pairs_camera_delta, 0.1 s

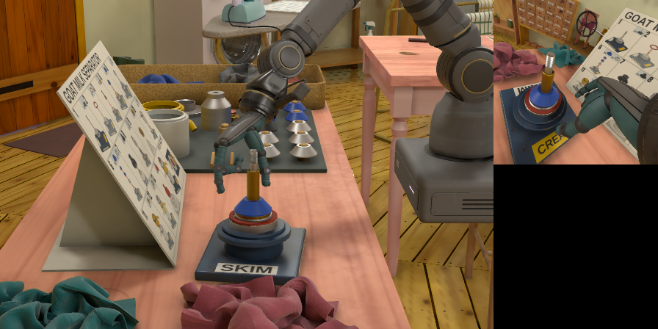R -6 29 1287, 17 98 -6, -92 13 -37, 43, tips 13 1 105, 13 77 105, 5 37 62. Base. Camera 1343, 0 -95 -31

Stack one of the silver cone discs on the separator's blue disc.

position x=-12 y=-21 z=+73 rotation rx=-0.2 ry=-0.8 rz=-0.3 thumb thumb_x=+0 thumb_y=+0 thumb_z=+0 index index_x=+0 index_y=+0 index_z=+0 middle middle_x=+0 middle_y=+0 middle_z=+0 | base forward=+0 left=+0 turn_left=+0.0
